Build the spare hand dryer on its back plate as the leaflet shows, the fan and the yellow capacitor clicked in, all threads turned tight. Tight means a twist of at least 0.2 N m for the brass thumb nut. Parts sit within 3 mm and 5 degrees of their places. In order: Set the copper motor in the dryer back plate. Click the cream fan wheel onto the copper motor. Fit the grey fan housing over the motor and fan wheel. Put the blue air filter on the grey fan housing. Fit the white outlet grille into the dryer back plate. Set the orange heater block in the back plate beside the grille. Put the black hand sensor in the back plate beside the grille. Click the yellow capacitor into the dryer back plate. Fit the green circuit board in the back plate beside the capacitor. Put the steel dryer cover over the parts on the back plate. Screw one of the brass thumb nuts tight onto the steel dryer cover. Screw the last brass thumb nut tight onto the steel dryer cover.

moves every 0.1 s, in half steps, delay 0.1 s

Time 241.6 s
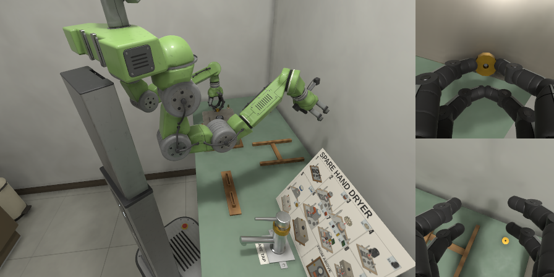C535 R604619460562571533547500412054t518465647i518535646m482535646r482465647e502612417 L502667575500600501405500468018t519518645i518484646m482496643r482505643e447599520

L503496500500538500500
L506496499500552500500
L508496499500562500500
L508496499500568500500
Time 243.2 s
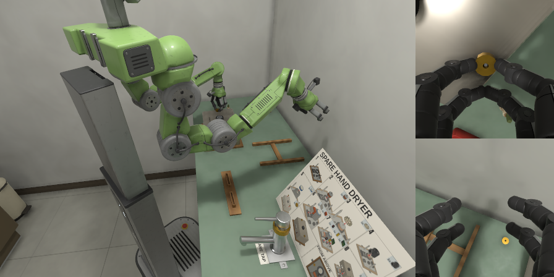C535 R604619460562571533547500412054t518465647i518535646m482535646r482465647e502612417 L506667574501600500436500577018t519518645i518484646m482496643r482505643e450603520

L501496496500540500500
L502496494500540500500
L501496496500538500500
L501496496500532500500
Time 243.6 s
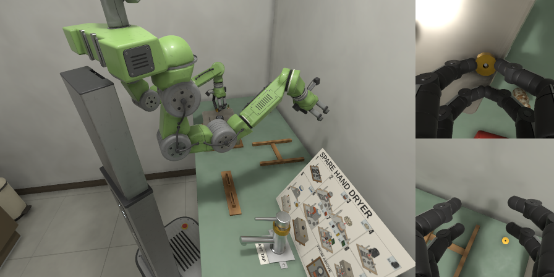C535 R604619460562571533547500412054t518465647i518535646m482535646r482465647e502612417 L507667573501600500460500592018t519518645i518484646m482496643r482505643e450604520

L500496497500520500500
hold
Lt499465479i501550463
hold
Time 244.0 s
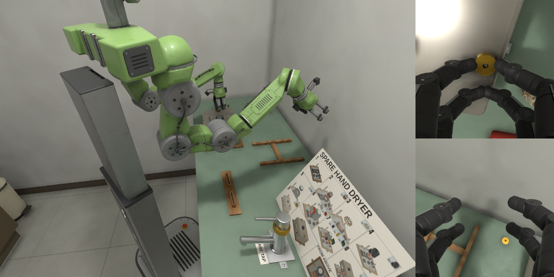C535 R604619460562571533547500412054t518465647i518535646m482535646r482465647e502612417 L507667572501600500471500596018t519517645i518484646m482496643r482505643e450605520

L498496499502502501500i501550463
L500496497502516501500i501550463
L501496496500532500500i501550463
L499496494500538500500i501550463
